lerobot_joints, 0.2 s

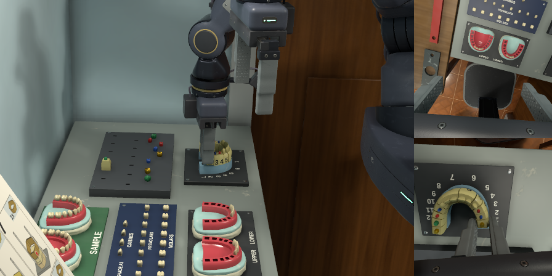R joints -37 55 -51 107 34 36 156, 449 -193 44, 0 0 -100, 5 100 0, 16. L joints -29 26 -7 90 -16 73 29, 451 96 275, 0 0 -100, 0 -100 0, 110. Torso joints 519. Base. Camera 686 934 580, -19 -90 -40, -98 19 4
{"right_j1.pos": -37.3, "right_j2.pos": 55.1, "right_j3.pos": -50.8, "right_j4.pos": 107.1, "right_j5.pos": 34.2, "right_j6.pos": 36.5, "right_j7.pos": 156.1, "right_grip.pos": 15, "left_j1.pos": -29.3, "left_j2.pos": 25.6, "left_j3.pos": -7.1, "left_j4.pos": 90.3, "left_j5.pos": -16.1, "left_j6.pos": 72.9, "left_j7.pos": 28.6, "left_grip.pos": 100, "t1.pos": 518.8, "forward.pos": 0.0, "left.pos": 0.0, "turn_left.pos": 0.0}

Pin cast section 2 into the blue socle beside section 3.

{"right_j1.pos": -36.9, "right_j2.pos": 55.5, "right_j3.pos": -50.4, "right_j4.pos": 107.1, "right_j5.pos": 34.4, "right_j6.pos": 36.0, "right_j7.pos": 155.8, "right_grip.pos": 22, "left_j1.pos": -29.3, "left_j2.pos": 25.7, "left_j3.pos": -7.1, "left_j4.pos": 90.2, "left_j5.pos": -16.1, "left_j6.pos": 73.0, "left_j7.pos": 28.6, "left_grip.pos": 100, "t1.pos": 518.6, "forward.pos": -0.1, "left.pos": 0.0, "turn_left.pos": 0.0}
